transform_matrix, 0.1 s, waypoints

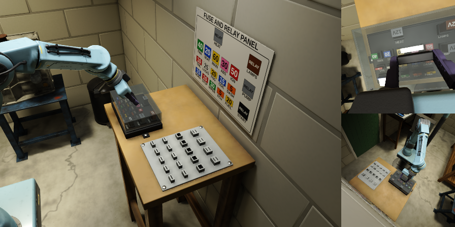R 606 245 947, 53 1 -85, 2 -100 0, 55. Base. Camera 425 -567 1509, 31 71 -63, 92 -40 0
matrix: 0.846 0.019 0.533 0.606 0.018 -1.000 0.007 0.245 0.533 0.004 -0.846 0.947; gripper: 0.055
base: 0.000 0.000 0.000

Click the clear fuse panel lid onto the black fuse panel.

matrix: 0.850 0.010 0.526 0.605 0.010 -1.000 0.002 0.246 0.526 0.003 -0.850 0.939; gripper: 0.046
base: 0.001 0.000 0.000
